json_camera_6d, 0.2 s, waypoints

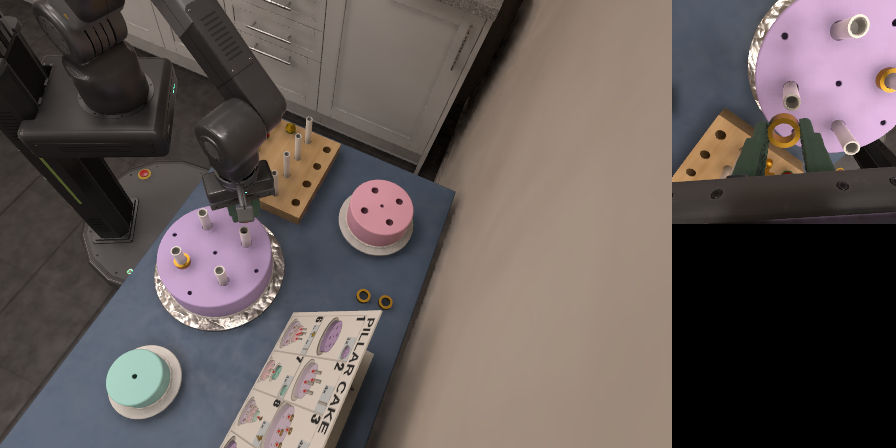R -174 -22 770, -10 47 88, -93 27 -25, 29. Base. Camera 869, 11 -47 -88
{"arm": {"position": [-0.174, -0.022, 0.770], "rotation": [0.357, 0.841, -0.406, -0.929, 0.273, -0.251], "gripper": 0.029}, "base": [0.000, 0.000, 0.000]}

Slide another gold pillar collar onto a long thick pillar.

{"arm": {"position": [-0.226, -0.034, 0.766], "rotation": [0.356, 0.842, -0.404, -0.928, 0.270, -0.255], "gripper": 0.019}, "base": [0.000, 0.000, 0.000]}
